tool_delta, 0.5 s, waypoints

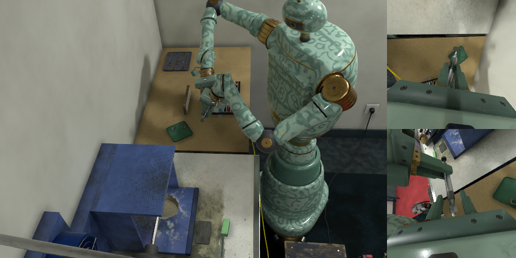R -39 1137 1247, 0 66 -75, -90 34 29, 40. L -56 1134 1179, -42 90 13, -85 -44 29, 15. Base. Camera 1358, -7 72 69, 100 10 0

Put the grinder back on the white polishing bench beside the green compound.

R500501461500499500500 L500501500501500499485 B500500500
